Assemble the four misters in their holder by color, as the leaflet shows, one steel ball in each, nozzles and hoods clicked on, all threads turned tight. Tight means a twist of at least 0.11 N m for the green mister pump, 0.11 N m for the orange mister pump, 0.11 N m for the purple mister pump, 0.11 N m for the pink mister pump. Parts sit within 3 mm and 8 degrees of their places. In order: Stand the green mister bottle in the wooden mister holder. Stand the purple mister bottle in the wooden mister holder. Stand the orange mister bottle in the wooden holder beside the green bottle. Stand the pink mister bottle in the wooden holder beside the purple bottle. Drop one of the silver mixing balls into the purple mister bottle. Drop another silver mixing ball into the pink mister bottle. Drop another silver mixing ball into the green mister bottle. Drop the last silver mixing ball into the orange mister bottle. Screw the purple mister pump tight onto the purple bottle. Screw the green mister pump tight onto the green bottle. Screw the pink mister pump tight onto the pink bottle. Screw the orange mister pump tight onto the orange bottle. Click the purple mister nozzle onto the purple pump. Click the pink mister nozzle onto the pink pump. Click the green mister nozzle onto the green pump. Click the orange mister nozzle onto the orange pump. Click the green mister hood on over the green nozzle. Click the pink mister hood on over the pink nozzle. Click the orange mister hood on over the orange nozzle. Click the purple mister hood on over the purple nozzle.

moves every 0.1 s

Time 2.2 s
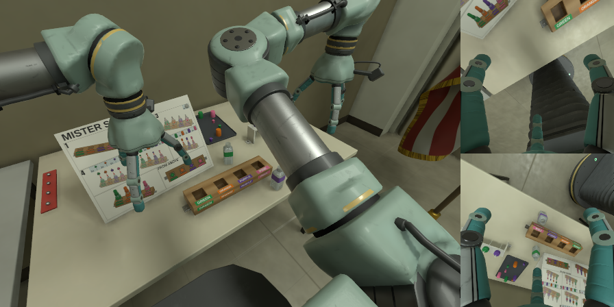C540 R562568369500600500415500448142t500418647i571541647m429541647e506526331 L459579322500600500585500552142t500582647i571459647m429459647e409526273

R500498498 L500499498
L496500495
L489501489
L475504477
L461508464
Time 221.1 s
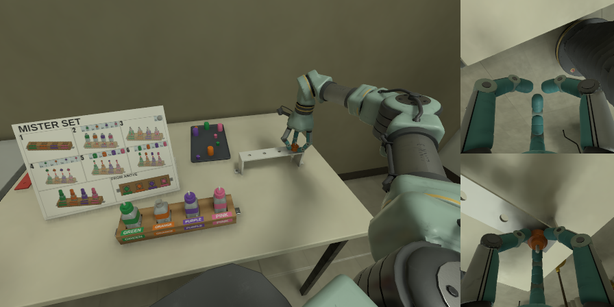C540 R564621400500600500597500524025t500481646i517510646m481511646e591554335 L392593266500600500593500535015t500516632i514492632m486492632e362551205

R500489498t500505498i492496497m508495497
R500475498500495500500
R499458499500487500500
R499444499500479500500
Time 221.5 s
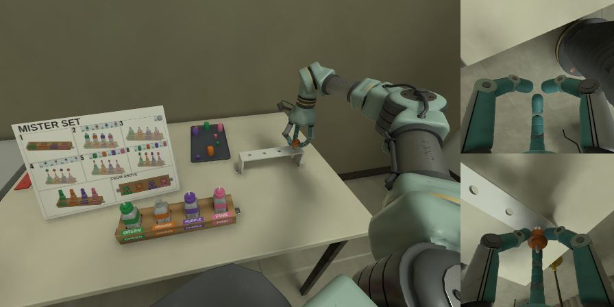C540 R564613400500600500595500531026t500480646i518510646m480511646e592552334 L392593266500600500593500535015t500516632i514492632m486492632e362551205

R498439498500475500500
R489448492500474500500
R474464483500475500500
R457480472500473500500
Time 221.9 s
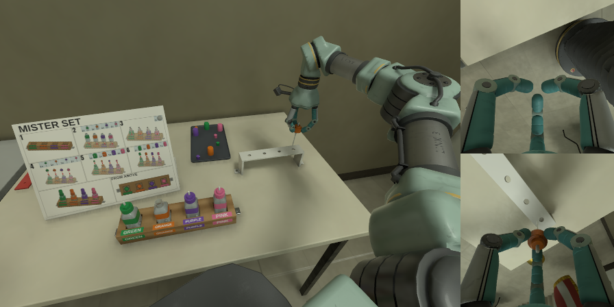C540 R559597397499600500582501557026t500480646i518510646m480511646e591544334 L392593266500600500593500535015t500516632i514492632m486492632e362551205

R443490464500470500500
R434493458500467500500
R429493455500465500500
R428493454500464500500
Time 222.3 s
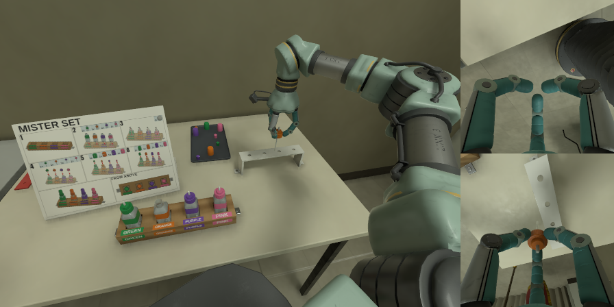C540 R538595384500600500556500583026t500480646i518510646m480511646e590541334 L392593266500600500593500535015t500516632i514492632m486492632e362551205

R428494453500464500500t500506498i491496496m509494496
R428494454499464501500t500507497i490496495m510494495
R428494454499465501500t500508497i488495495m511493495e461487514
R428494454499465501500t500507497i490496496m510494495e453486515
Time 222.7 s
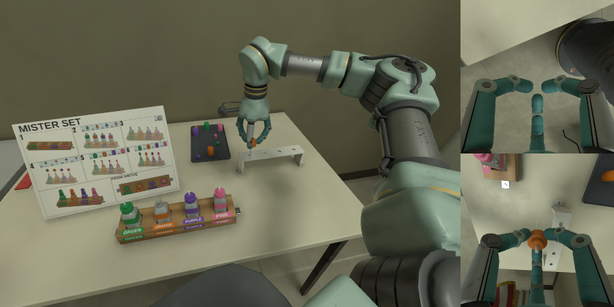C540 R515594370500600500519500598025t500480646i517510646m480511646e580539338 L392593266500600500594500535015t500516632i514492632m486492632e362551205

R429493454500465500500t500506498i492497497m508495497e449487514
R429494454500464500500e444489513
R429494455500464500500
R429494455499464501500m509495496
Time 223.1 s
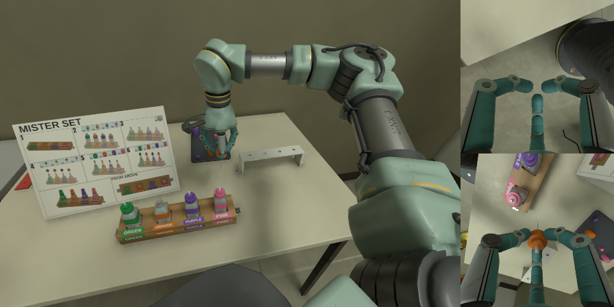C540 R492592355501600500479500598026t500480646i517510646m480511647e564534342 L392593266500600500593500535015t500516632i514492632m486492632e362551205

R429494455499465501500
R429494455500464501500
R429494455500464500500
R432494456500466500500
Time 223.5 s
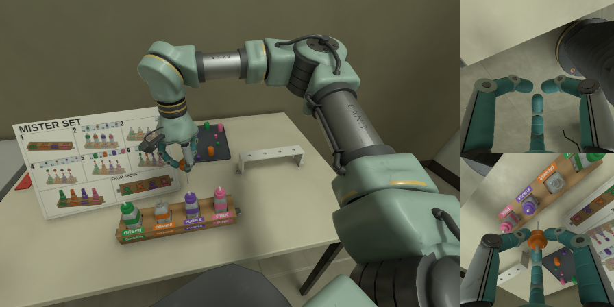C540 R469591341501600500442501581026t500480646i517510646m480511646e542531343 L392593266500600500593500535015t500516632i514492632m486492632e363551205

R438494459500469501500
R452500468500475501500
R470508480500481501500
R486513491500488501500
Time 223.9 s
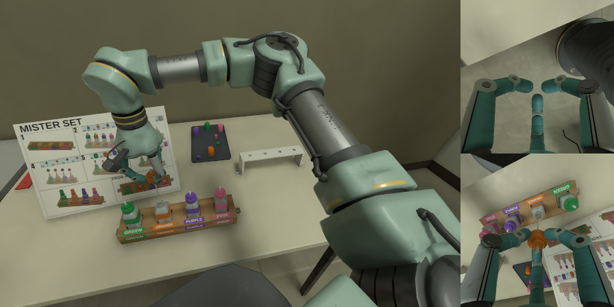C540 R453592331501600500422501562026t500480646i517510646m480511646e524529340 L392593266500600500593500535015t500516632i514492632m486492632e363551205

hold
hold
hold
hold
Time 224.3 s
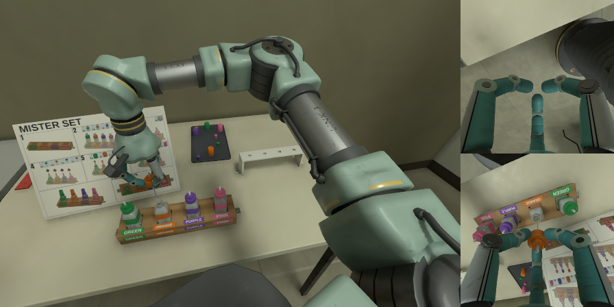C540 R452594331500600500419500559026t500480646i517510646m480511646e522531340 L392593266500600500594500535015t500516632i514492632m486492632e363551205

hold
hold
R502499500
R503499500
hold
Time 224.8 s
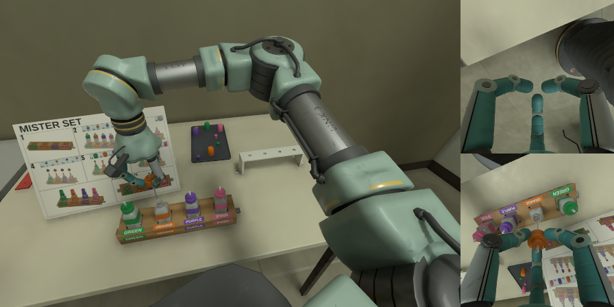C540 R452594331500600500420500559026t500480646i517510646m480511646e522531340 L392593266500600500593500535015t500516632i514492632m486492632e363551205

hold
Ri493496497m509496496
hold
hold
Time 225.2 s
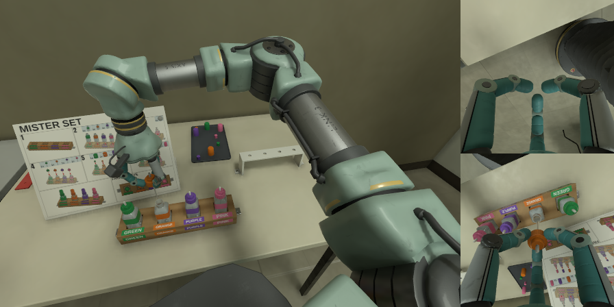C540 R453594331500600500420500559026t500480646i517510646m480511646e523531340 L392593266500600500594500535015t500516632i514492632m486492632e363551205

R502506498
R502514497
R502529496
R502540498
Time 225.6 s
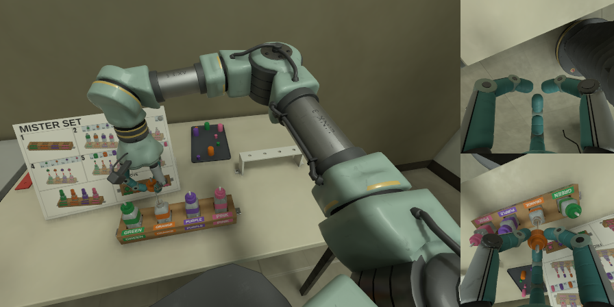C540 R453599330500600500420500559026t500480646i517510646m480511646e522533341 L392593266500600500593500535015t500516632i514492632m486492632e363551205

R502545498e495533506
R502542499e495531505
R502532499500500500500e497527504
R502522500500504500500e496519502
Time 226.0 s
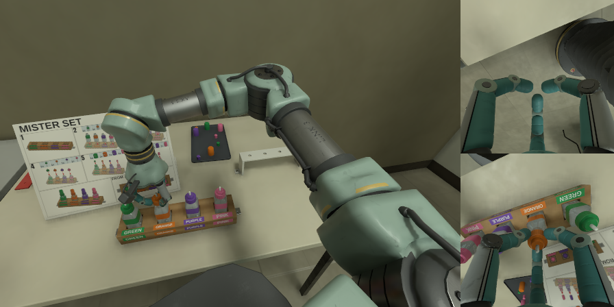C540 R453613330500600500420500559026t500480646i517510646m480511646e522543342 L392593266500600500594500535015t500516632i514492632m486492632e363551205

R501512500500524500500
R500505500500547500500
R499501500500566500500
R500501500500574500500t500507497i491496496m509494496
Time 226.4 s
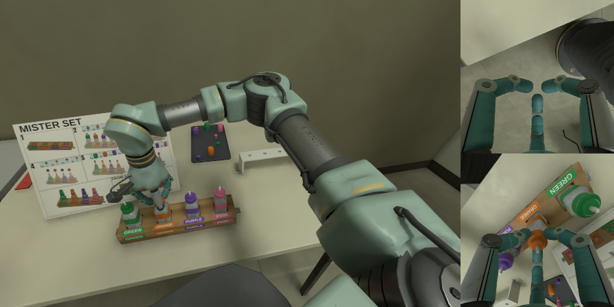C540 R452615330500600500457500590025t500481646i518510646m480512646e521547343 L392593266500600500593500535015t500516632i514492632m486492632e363551205

R500501501500577500500t500508497i489496496m510493496
R501500501500578500500i488495495m511492495e501521502
R501500501500578500500
R501500501500578500500
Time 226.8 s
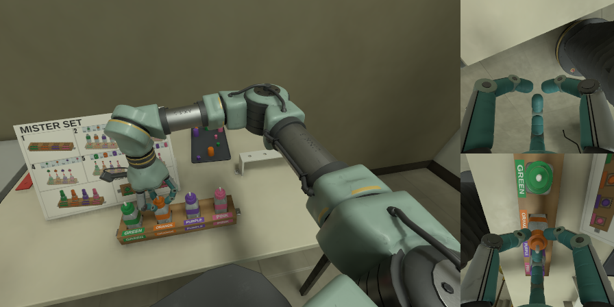C540 R452616331500600499541500591025t500481646i517510646m480511646e522553344 L392594266500600500594500535015t500516632i514492632m486492632e363552205

R501500501500577500500t500508496
R502500501500577500500
R502500501500577500500
R503500501501577500500e499523499
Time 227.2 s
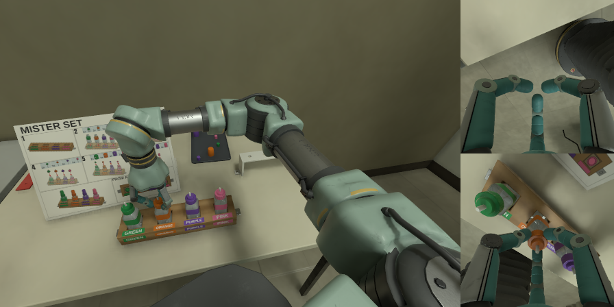C540 R452616331500600500596500529025t500481646i517510646m480511646e522558344 L392594266500600500594500535015t500516632i514492632m486492632e363552205

R503500501501577500500
R503500500500577500500
R503500500500577500500
R503500499500577500500
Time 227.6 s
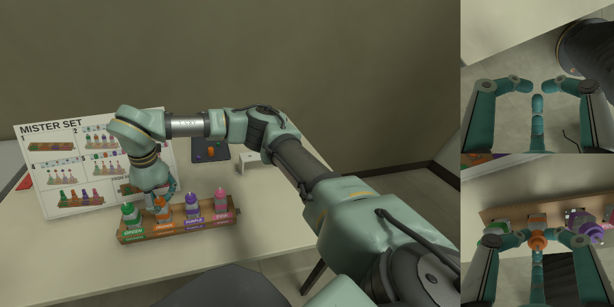C540 R453616331500600500584500446025t500481646i517510646m480511646e522565343 L392594266500600500593500535015t500516632i514492632m486492632e363551205

R503500499500577500500i488496495
R503500498500577500500e496523496
R503499498500576500500
R503500497500575500500
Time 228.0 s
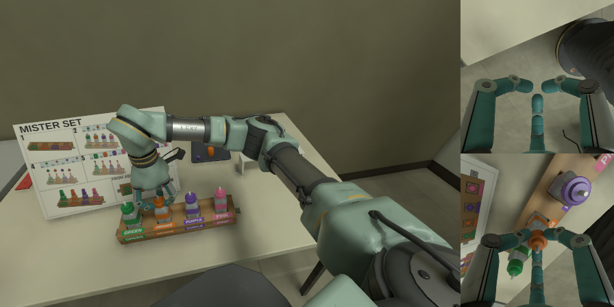C540 R453615331500600500515500401025t500481646i517510646m480511646e521571342 L392593266500600500593500535015t500516632i514492632m486492632e363551205

R502499497500574500500e496511497
R502499497500574500500e496505498
R502499497500573500500e499499500
R501499497500573500500e498498500
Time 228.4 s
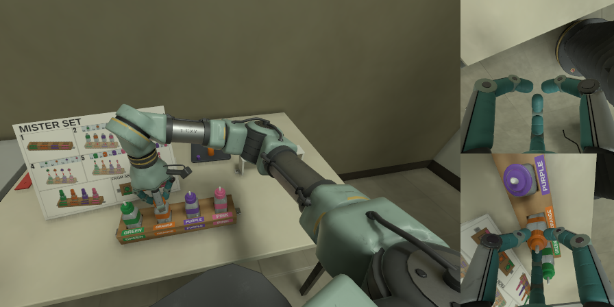C540 R454615331500600500438500422025t500481646i517510646m480511646e521573342 L392593266500600500593500535015t500516632i514492632m486492632e363551205

R501499498500573500500e497501499
R501499498500573500500e497501499
R501499498500559500500
R501499499500537500500
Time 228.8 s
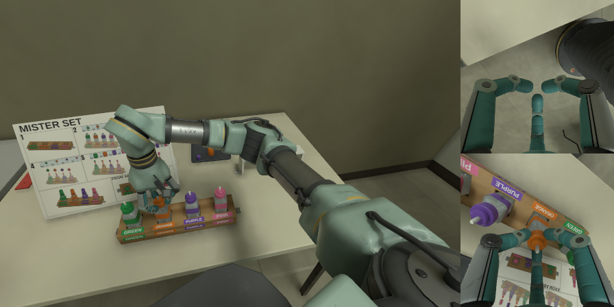C540 R453615330501600500401501486025t500481646i517510646m480511646e520573342 L392593266500600500593500535015t500516632i514492632m486492632e363551205

hold
hold
hold
Ri489496495m511494495
R501499499500497500500t500504499i495498498m506497498
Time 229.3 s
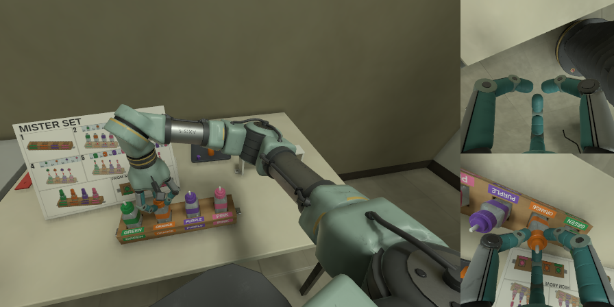C540 R453615330501600500400501494025t500481646i517510646m480511646e520574341 L392593266500600500593500535015t500516632i514492632m486492632e363551205

R501499499500491500500t500499500i501500500m500500501e502491502
R501499500500471500500t500498500i501501500m499501500e502479504
R501499500499451500500t500497500i502501500m498501500
R501499501499436500500t500497500i503502500m497502499
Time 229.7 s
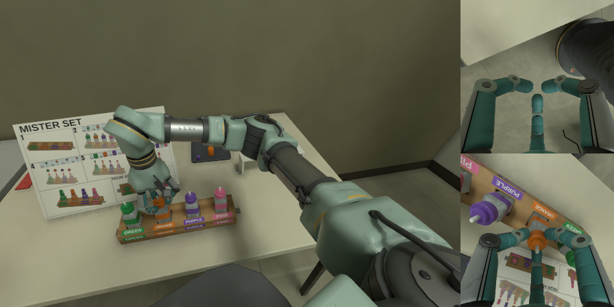C540 R453615330501600501405501470029t500478646i518511646m478512647e521569342 L392593266500600500594500535015t500516632i514492632m486492632e363551205

R500499501499430500500
R500498501500428501500t500498500i503501500m499501500
R500498500500427501500t500498500i503501500m501500500
R501498500500427501500t500498500
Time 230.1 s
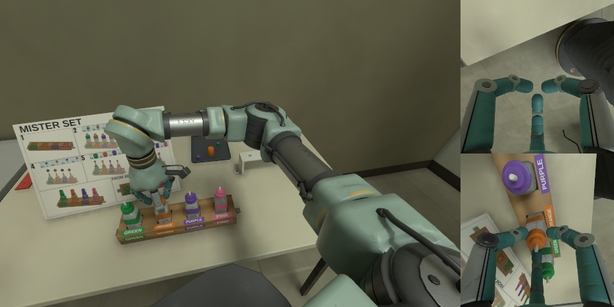C540 R453615331500600500455500411035t500475646i522513646m476513646e522562343 L392593266500600500594500535015t500516632i514492632m486492632e363551205

R502498500500427500500
R502498500500427500500t500499500
R501498500500427500500
R501498500500428500500
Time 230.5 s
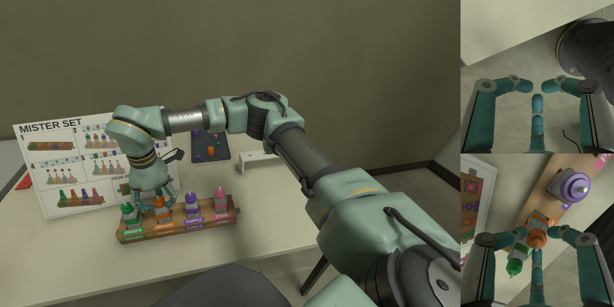C540 R453615331500600500534500406037t500474646i523513646m477513646e522556344 L392593266500600500593500535015t500516632i514492632m486492632e363551205

R501499500500428500500
R501498500500428500500
R502498500500427500500
R502498499500427500500
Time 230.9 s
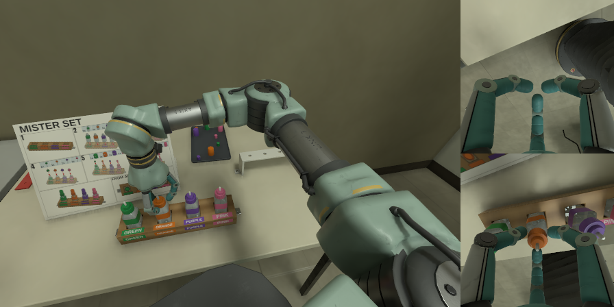C540 R453615331500600500592500460037t500474646i523513646m477513646e522550343 L392593266500600500593500535015t500516632i514492632m486492632e363551205

R502498499500427501500
R501499499499427500500
R501498500499427500500
R501499500500427500500
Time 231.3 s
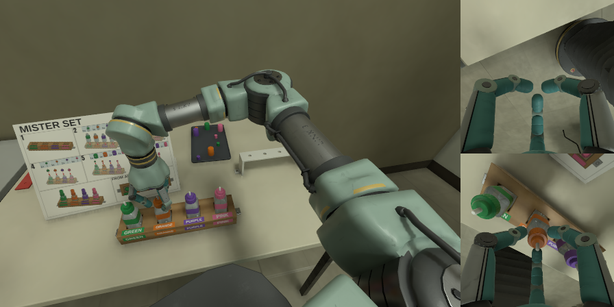C540 R453615331500600500592500540037t500474646i523513646m477513646e522545343 L392593266500600500593500535015t500516632i514492632m486492632e363551205

R501498500500431501500
R501499499500449501500
hold
hold
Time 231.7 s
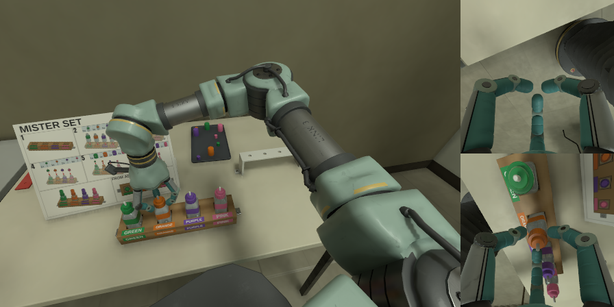C540 R453615331500600500551500586037t500474646i523513646m477513646e521542342 L392593266500600500593500535015t500516632i514492632m486492632e363551205

hold
hold
R502499500500503500500t500503500i497499500m503499500
R502499500500510500500t500504500i497498500
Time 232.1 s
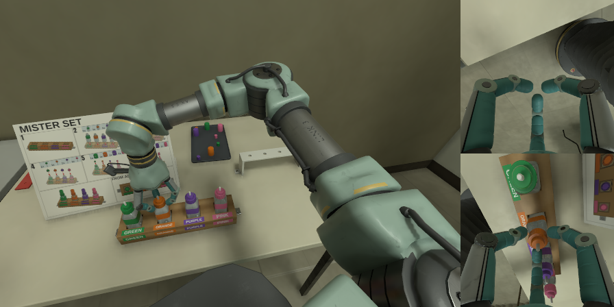C540 R453615331500600500550500587034t500475646i522513646m478512646e521542342 L392593266500600500594500535015t500516632i514492632m486492632e363551205

R502499500500529500500i497498501m503498501e499508501
R501499499500550500500t500504500i497498500m503498500
R501499499500565500500t500504500i496498500m504498500
R501499499500572500500t500502499i497498498m503498498
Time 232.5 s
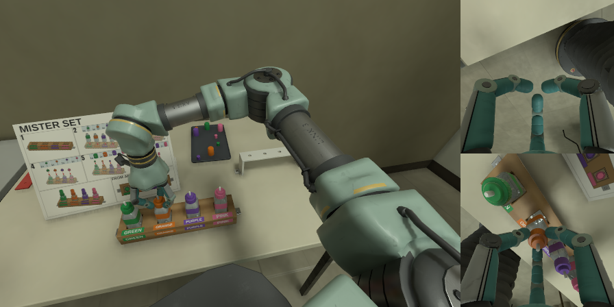C540 R453615331500600500587500549028t500479646i520511647m481511647e522544343 L392593266500600500593500535015t500516632i514492632m486492632e363551205

R502499499500573500500t500504498i492496496m508495496
R502499500500574500500t500508496i487494493m511493494
R501499499500574500500i487495494e501519502
R501499500500574500500
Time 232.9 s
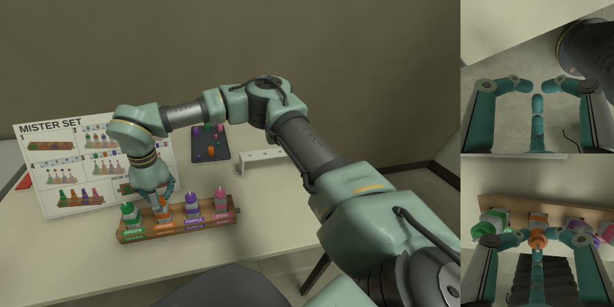C540 R453615331500600500595500470025t500480645i519510646m482510646e522548343 L392593266500600500594500535015t500516632i514492632m486492632e363551205

R501499499500574500500i488495495
R502499500500574500500
R502500499500574500500
R502500499500574500500
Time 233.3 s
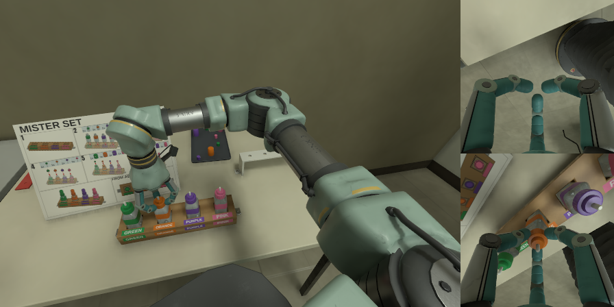C540 R453616331500600500542500409025t500480645i519510646m482510645e522554344 L392593266500600500594500535015t500516632i514492632m486492632e363551205

R501500499500574500500
R501499499500574500500
R501499499500575500500
R501499499500575500500
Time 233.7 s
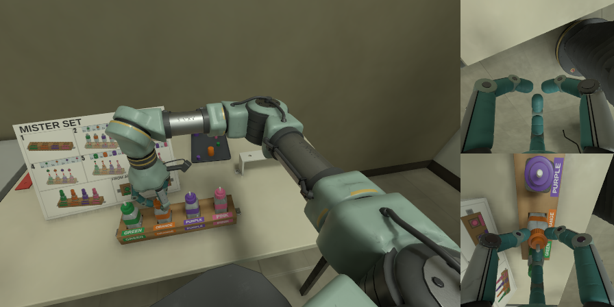C540 R453616331500600500462500408025t500480645i519510646m482510645e522560344 L392593266500600500593500535015t500516632i514492632m486492632e363551205

R501500500500574500500
R501500500500574500500e496523497
R501500500500574500500
R501500499500570500500
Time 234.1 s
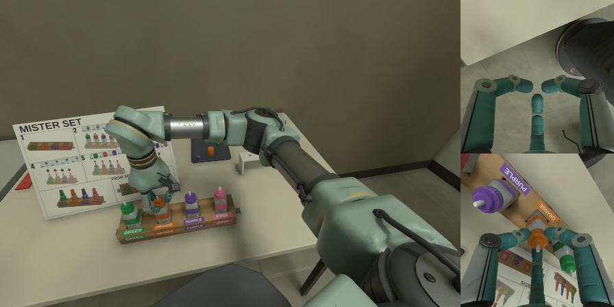C540 R453616331500600500406500466025t500480645i519510646m482510645e521566343 L392593266500600500593500535015t500516632i514492632m486492632e363551205

R501500499500551500500
hold
R501499499500510500500
hold
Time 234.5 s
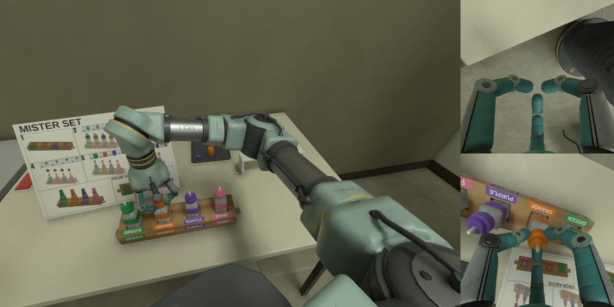C540 R453616331501600500400501500025t500480645i519510646m482510645e521570342 L392593266500600500593500535015t500516632i514492632m486492632e363551205

hold
hold
hold
R502499499500497500500t500504499i494498498m505497498
R502499500500491500500t500501500i499500500m501500500
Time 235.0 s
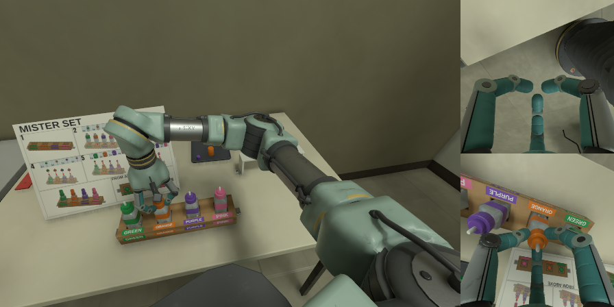C540 R453616331501600500400501498026t500479646i519510646m481510646e520570342 L392593266500600500593500535015t500516632i514492632m486492632e363551205

R502499500500471500500t500498500i501501500m499501500
R501499500500451500500t500497500i502501500m498501500
R501499500499436500500i502501500m498501500
R501499499499430500500
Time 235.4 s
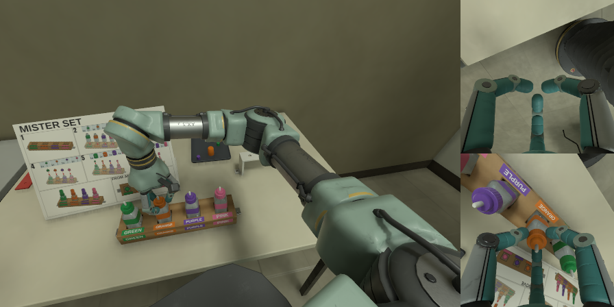C540 R453616331501600500414501449031t500476646i521512646m479511646e521566343 L392593266500600500593500535015t500516632i514492632m486492632e363551205

R502498500499428500500
R502498499500427501500
R502498500500427501500t500499500i501500500
R501499499500427501500m499501500e501485501
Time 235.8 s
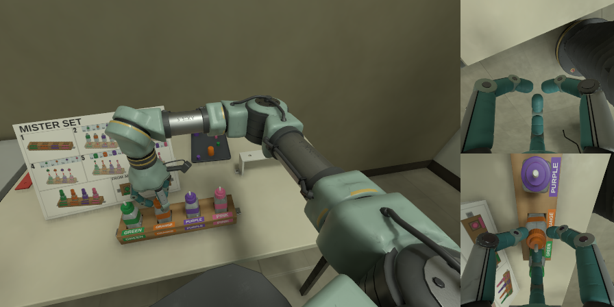C540 R453616331500600500478500402033t500476646i522512646m479511646e522559344 L392593266500600500593500535015t500516632i514492632m486492632e363551205

R501498500500427500500t500499500
R501499499500427500500t500499500i501501500
R501498500500427500500t500498500m499501500
R502498500500427500500
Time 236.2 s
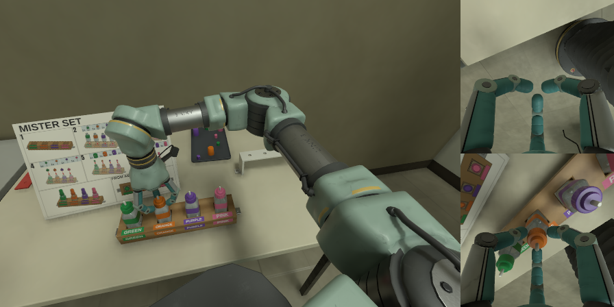C540 R453615331500600500556500417036t500474646i523513646m478513646e522554344 L392593266500600500593500535015t500516632i514492632m486492632e363551205

R502498500500427500500
R502498500500427500500t500499501m499501501
R501499499500427500500
R501498499500427500500
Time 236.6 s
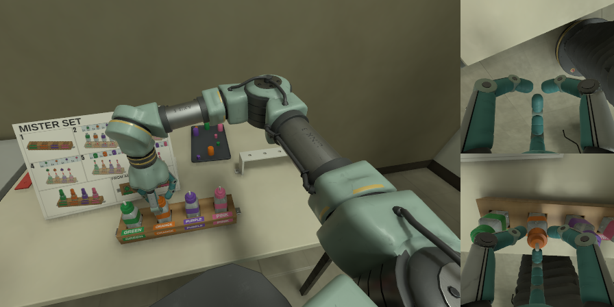C540 R453615331500600500599500484038t500473647i523513646m476514647e522548343 L392593266500600500593500535015t500516632i514492632m486492632e363551205

R501498499500428500500
R502498500499428500500e499493499
R501499500499427500500
R501499500499431500500
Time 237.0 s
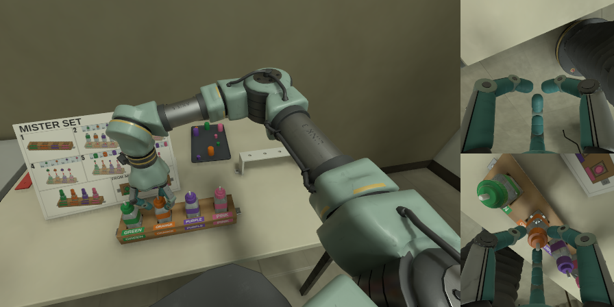C540 R453615331500600500579500561038t500473647i523513646m476514647e522545343 L392593266500600500594500535015t500516632i514492632m486492632e363551205

R501499500500449501500
hold
hold
R502498499500498500500
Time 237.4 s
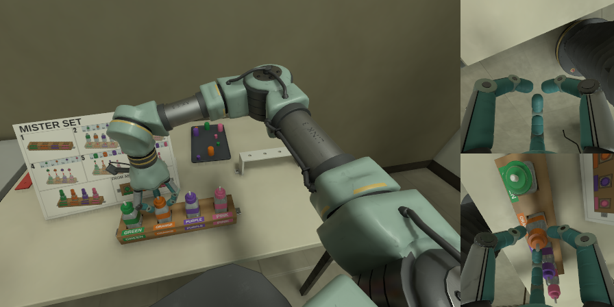C540 R453615331500600500554500584038t500473647i523513646m476514647e522543343 L392593266500600500594500535015t500516632i514492632m486492632e363551205

hold
hold
R501499499500503500500t500506500i496498501m505497500
R501499500500510500500
R501499500500529500500t500506500i496498500m505497500
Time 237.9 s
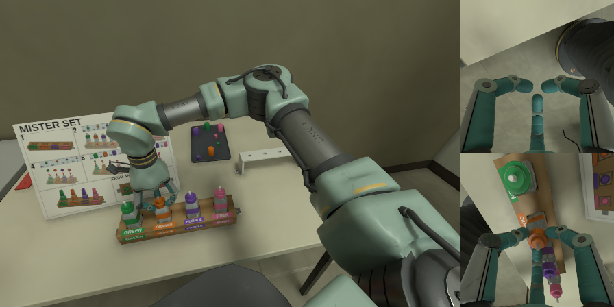C540 R453615331500600500559500581030t500478647i520511647m480511647e521543342 L392593266500600500593500535015t500516632i514492632m486492632e363551205

R501499500500550500500t500502499i497499499m503499499
R501499499500565500500t500505498i493496497m507496497
R502500499500572500500t500509496i488493494m511493494
R502499499500573500500t500510496i486493494m512492494
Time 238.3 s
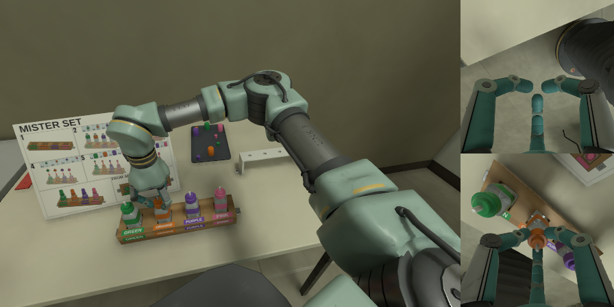C540 R453616331500600500597500525026t500480646i519510646m482511646e522546343 L392593266500600500593500535015t500516632i514492632m486492632e363551205

R502499499501574500500i487494494
R501499499501574500500i487495494
R501499499500574500500m511492494
R501499500500574500500
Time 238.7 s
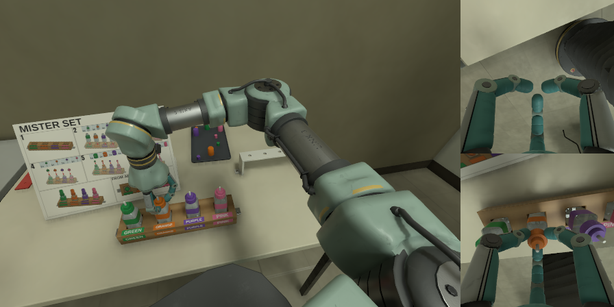C540 R453616331500600500584500446025t500480646i518510646m482511646e522550343 L392593266500600500594500535015t500516632i514492632m486492632e363551205

R502499500500574500500
R502499500500574500500e499521501
R502499499500574500500
R501499499500575500500
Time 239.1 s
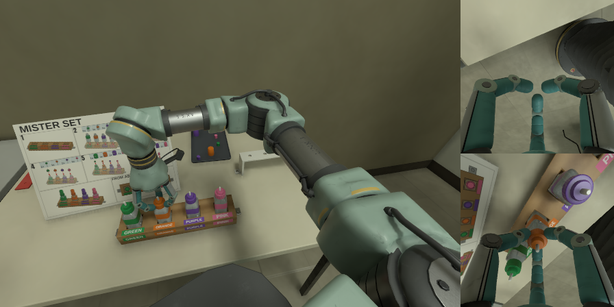C540 R453616331500600500517500401025t500480646i518510646m482511646e522556344 L392593266500600500594500535015t500516632i514492632m486492632e363551205

R501500499500575500500
R501500499500574500500
R501500499500574500500
R501499499500574500500
